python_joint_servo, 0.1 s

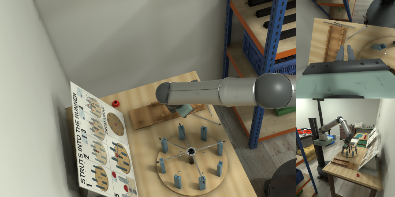R joints -8 58 -45 83 14 64 -47, 529 -264 108, -37 -29 -88, -29 94 -19, 11. Torso joints 506. Base. Camera 782 581 1313, -8 -61 -79, -96 27 -11
arm.servo_j([-0.144, 1.018, -0.793, 1.450, 0.244, 1.109, -0.823])
arm.gripper.move(0.011)
torso.move(0.506)
base.move(0.000, 0.000, 0.000)

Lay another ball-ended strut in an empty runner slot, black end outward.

arm.servo_j([-0.155, 1.009, -0.791, 1.522, 0.167, 1.004, -0.935])
